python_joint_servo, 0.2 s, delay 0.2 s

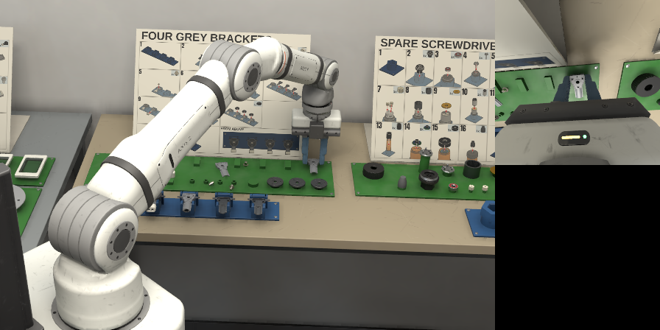R joints -10 65 52 0 63 -32, 775 131 22, 0 0 -100, 68 -74 0, 29. Torso joints 480. Base. Camera -545 -913 1024, 62 59 -52, 70 -71 2
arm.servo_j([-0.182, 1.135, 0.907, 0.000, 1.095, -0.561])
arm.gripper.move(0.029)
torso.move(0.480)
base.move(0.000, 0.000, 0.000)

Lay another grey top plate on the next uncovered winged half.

arm.servo_j([-0.182, 1.119, 0.918, 0.000, 1.101, -0.561])
arm.gripper.move(0.020)
